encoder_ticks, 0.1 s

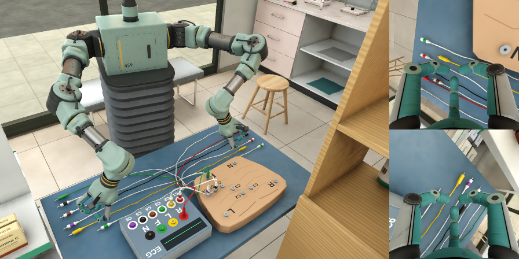R joints 87 19 -117 56 -129 100 -14, 621 -298 81, -2 -47 -88, -91 -36 21, 20, tips 0 -18 133, 15 9 132, -16 9 132. L joints 99 40 -133 112 -137 93 20, 453 339 82, 7 45 -89, 88 -45 -16, 20, tips 0 18 133, 15 -9 132, -16 -9 132. Torso joints 414. Base. Camera 1313 -240 929, -73 32 -61, 37 93 4
3034,2262,715,2682,583,3182,1892,20,0,-18,133,15,9,132,-16,9,132,3177,2498,535,3318,485,3102,2279,20,0,18,133,15,-9,132,-16,-9,132,414,0,0,2048

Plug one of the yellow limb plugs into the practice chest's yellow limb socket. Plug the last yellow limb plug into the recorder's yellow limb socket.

2997,2259,676,2658,556,3159,1872,20,0,-18,133,15,9,132,-16,9,133,3146,2481,466,3330,414,3105,2266,20,0,18,133,15,-9,132,-16,-9,132,414,0,0,2048
